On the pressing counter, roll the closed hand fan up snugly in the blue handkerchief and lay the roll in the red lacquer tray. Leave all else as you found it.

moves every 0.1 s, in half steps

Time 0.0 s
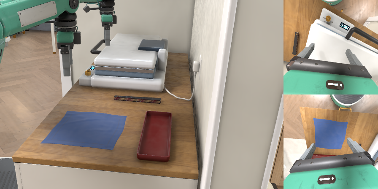C523 R441585495499600500485500599110e390543419 L461589611499600500486500599110e402545683

R498498502 L498498502
B502501495
B506502481
B512503463
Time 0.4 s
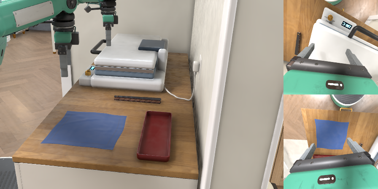C523 R440585491499600500489500599110e387543418 L464589606499600500490500599110e406545681

B516504448
B519505441
B519505441
B517505446
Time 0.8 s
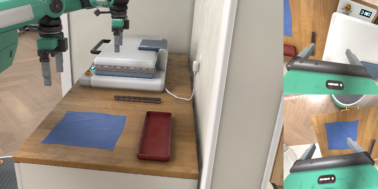C523 R434585473499600500506500600110e369543410 L478590582499600500507500600110e432545667

B513504458
B507502475
hold
hold
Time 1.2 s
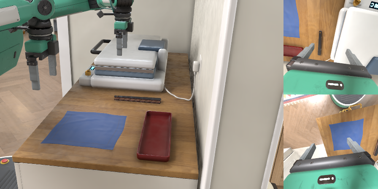C523 R430585467499600500512500599110e359543408 L481589573499600500513500599110e444545658

hold
hold
hold
hold
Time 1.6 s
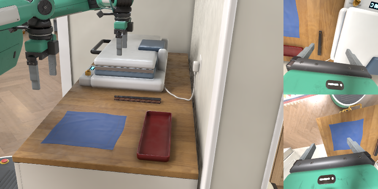C523 R430585467499600500512500599110e360543408 L481589573499600500513500599110e444545658

hold
R521514488500530500460 L518506481500500500460
R547534473500562500460 L544516458500498500460
R563548463500582500460 L563524438500498498460
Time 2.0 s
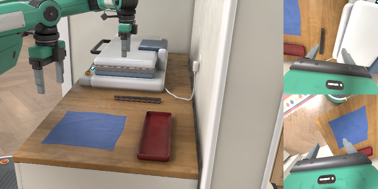C523 R437590463499600500542500591072e362544408 L487592567499600500513500599070e446546652

R568550459500592500460e531502509 L568528433500498498470
R568550459500594498474e532498511 L561540437498498498500
R568550461498594498500 L552558448498498498500
R568550461498596498500 L533580470
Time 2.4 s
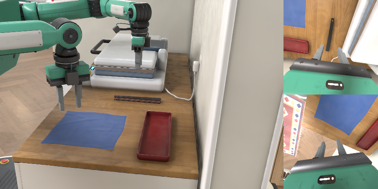C523 R452602454499600501591501542038e369545410 L500603554499600500511500599048e450551634

R570550460498596498500 L512596490
R570550460498596498500e549504521 L502592500
R568548461500592498500e552504524 L500574502
R559540466500580498500e548506523 L497540503
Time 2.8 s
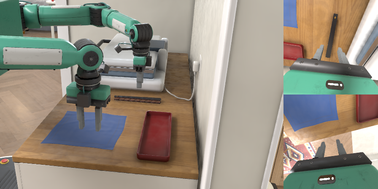C523 R467614445499600501596501473038e378546414 L501621553499600500511500599048e451560632

R545532473498564498500
R523516487498536498500 L498498502
hold
R500496502
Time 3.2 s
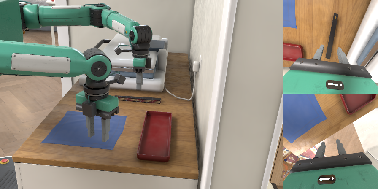C523 R472617442500600500588500452038e383547416 L501621553500600500511500599048e451561633

hold
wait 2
R497496503 L497498503
R495494503 L497496503
L497496503
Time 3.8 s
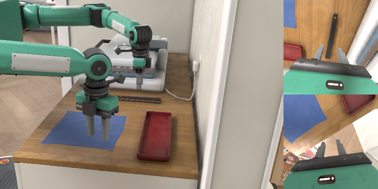C523 R472617442500600500588500452038e383547416 L500621553500600500511500599048e451561633

R497496503
hold
hold
L498520502
L498542502
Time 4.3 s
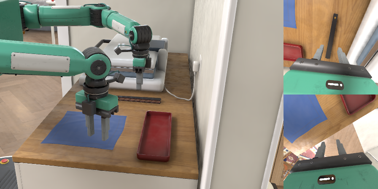C523 R472617442500600500588500452038e383547416 L500623553500600500511500599048e451562633

L497558503
L499558504
L498550502
L498536502
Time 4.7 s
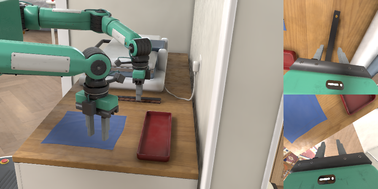C523 R472617442500600500588500452038e383547416 L500635553500600500511500599048e451568632

L498518502
hold
hold
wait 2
L498498502500500500470
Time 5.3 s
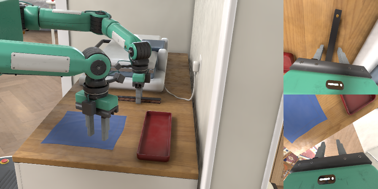C523 R472617442500600500588500452038e382547416 L500638553500600500511500599048e451570632

hold
hold
hold
hold
hold
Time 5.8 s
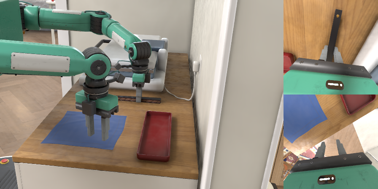C523 R472617442500600500588500452038e382547416 L500638553500600500511500599021e451570632

R498498502500530500500 L487470485500486498500
R496500501500560500500 L473446463500472498500
R494502501500576500500 L453452435500454500500
R494502501500584500500 L437478413498440502500
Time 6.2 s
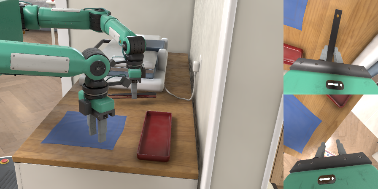C523 R471617442500600500559500419038e382547416 L493630543500600500485500599021e451566628

R495504503500590500500e503496503 L433492402498432500500e499492428
R495504503500590498500 L433496402498430500500
R495502503500590498500e507490506 L431498403498430500500
R495502503500590500500 L431498403498430500500
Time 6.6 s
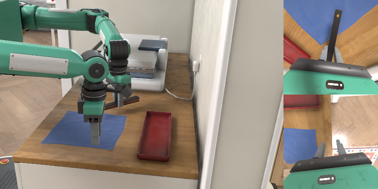C523 R470619442500600500494500400038e382546416 L478629521500600500438500578021e450564612

R495500505500588500500 L431498403498430500500
R495502503502590500500 L431498401498430500500
R496502501502590498500 L434508406498432500500
R495502503500588500500e503496503 L439518413498438500500
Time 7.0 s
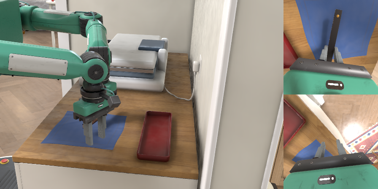C523 R470620442500600500433501426038e382545416 L464631500500600500407500537021e446565593

R495502503500590500500 L456532439498454500500
R495502503500590500500 L475538466498474500500
R495504503500590500500e505492505 L488526487500488500500
R495502503500584500500
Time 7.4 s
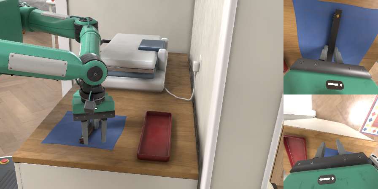C523 R469621443500600500401500483038e382544416 L459637492500600500402500520021e442569584

R495500503500574500500
R493500503500560500500
R496500501500536500500 L500498502
hold
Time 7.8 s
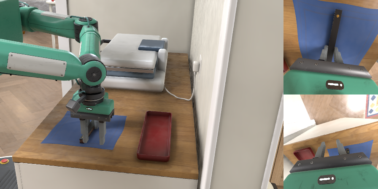C523 R469621443500600500402500520038e381543416 L459637492500600500402500520021e442569583

hold
hold
L497498503498500500517
hold
hold
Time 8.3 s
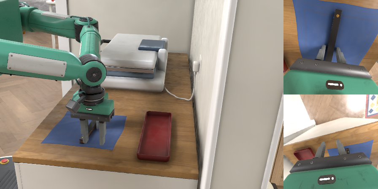C523 R469622443500600500402500520038e381543416 L459637493500600500402500520038e442569584

hold
R499498504 L500492502
R500500508 L509468506
R506502518 L523444515
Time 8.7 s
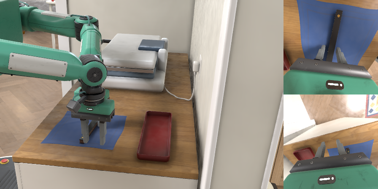C523 R469622443500600500402500520038e382543416 L461633493500600500402500520038e442568584

R520512549 L552452532
R535522583 L579476544
R542530597e575502551 L593496551
R541536593e571506552 L588510550
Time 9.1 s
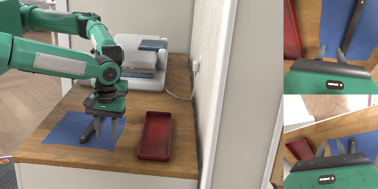C523 R477628460500600500402500520038e393543423 L478629502500600499402500520038e444565589

R529546572e560520544 L565528539
R517556547e546528532 L540546523
R508552522 L516548510
R501538506 L503538503
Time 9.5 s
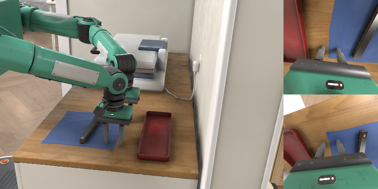C523 R481639469500600500402500520039e403547430 L486638506500600499402500520038e444570589

R498518502 L497518503
L497516503
hold
hold
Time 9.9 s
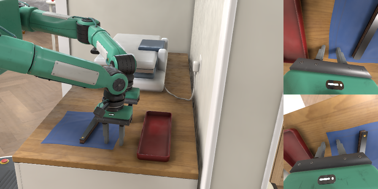C523 R481639469500600500402500520038e403548431 L486638506499600499402500520038e444571589

R498516502500500500462 L500516502500500498462
hold
L502514502500500498500
L503514503
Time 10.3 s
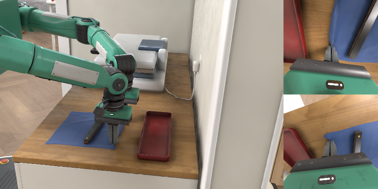C523 R480639469499600500402499519002e403548431 L485638506499600500402500520002e444571588

hold
hold
hold
R492492500499500494500 L495492503499500494500
R483468504496500489500 L487468503498500489500
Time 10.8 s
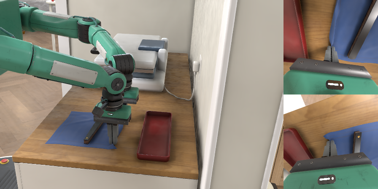C523 R480638469502600500402502520002e402548430 L485637506502600499402502520002e444571590

R467442509496500483500 L470444506498500483500
R450430514495500476500 L453432510495500476500
R437444515494500472500e432486453 L444446512494500472500
R432468514494500472500e431510450 L442466512494500472500
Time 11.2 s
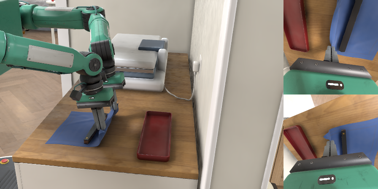C523 R469626472520598495404521519002e390541421 L476625508521598496404521519002e448560600

R430490513494500472500e433532451 L440488512494500472500
R432504514496500472500e438542456 L438506513495500474500
R432522514496500472500e446554464 L440520514495500474500
R440534514493500474500e457564470 L446532511495500474500
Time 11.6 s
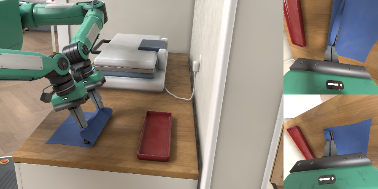C523 R454628475540591492411541518002e375550412 L463628511540591492411541518002e449555605

R452536512494500478500e468562479 L459536510496500479500
R468528507498500483500e474550486 L472530506497500485500
R485514505e487528493 L485516505498500491500
R495504503
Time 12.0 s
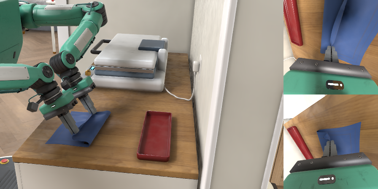C523 R448633476549587490415550517002e369560408 L458633511549587490415550517002e448556604

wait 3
R498498502
hold
R498498502
hold
hold
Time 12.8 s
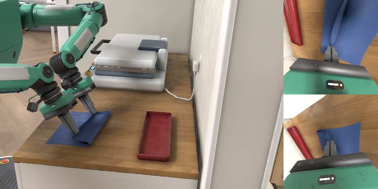C523 R448634476549587490415550517002e369560408 L458633511549587490415550517002e448556604

R498498502498500500536 L500498502500500500536
hold
hold
hold
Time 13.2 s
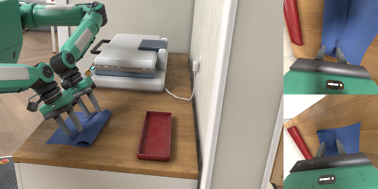C523 R448634476549587490415550517038e369560408 L458633511549587490415550517038e448556604

hold
hold
R491490502501500504500 L489488504501500504500
R476472505503500513500 L474472509501500513500
R461466508506500522500 L459466512504500521500
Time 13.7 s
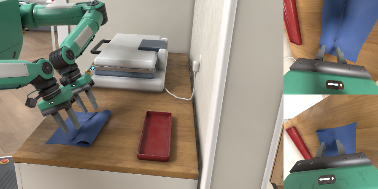C523 R445630476543590491412544518038e368559408 L454629512543590491412544518038e449555605

R455476509506500530500 L450478514506500530500
R455490509505500534500 L446492513507500534500
R457500511507500534500e509486504 L446500511507500534500
R459504512507500532500 L446504511507500532500
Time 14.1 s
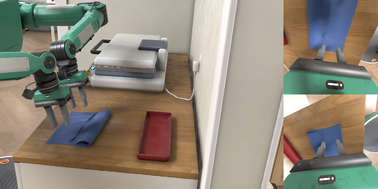C523 R435629478520598496404520519038e368556408 L443628515520598496404520520038e449556607

R457508511507500534500 L444510512507500534500
R463520508506500530500 L453522510504498529500
R474538507504500519500 L467540509504498519500
R485546505502500511500 L482544506502500511500
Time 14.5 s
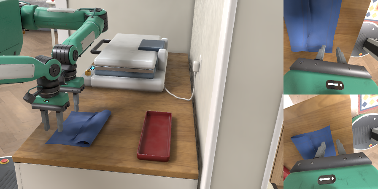C523 R429635479501600500402501520038e371557409 L434634516501600500402501519038e450563607

R493540503 L491538502
R498524502500500502500 L497524503
R498508502 L498510502500500500500
hold
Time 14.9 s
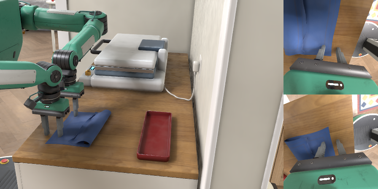C523 R428638480501600500402501520038e372559409 L434638516501600500402501519038e449566607

hold
R498508502500500502462 L500508502500500502462
hold
hold
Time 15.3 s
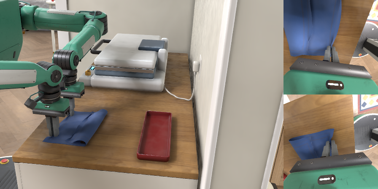C523 R429638480501600500402501520002e372559409 L434638516500600499402501519002e450567607

hold
hold
hold
R504478499e498488498 L506480501
R513450497e502474502 L516450499
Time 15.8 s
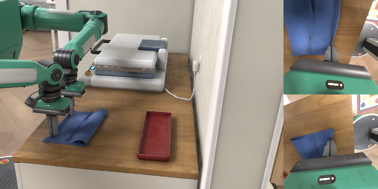C523 R429635479500600500402500520002e372558409 L435635516500600500402500520002e450566607

R532426495500500502500 L534426495502500502500
R546424494501500504500 L549424492
R561436491501500504500 L568438490501500504500
R570454487501500504500 L579456486501500506500
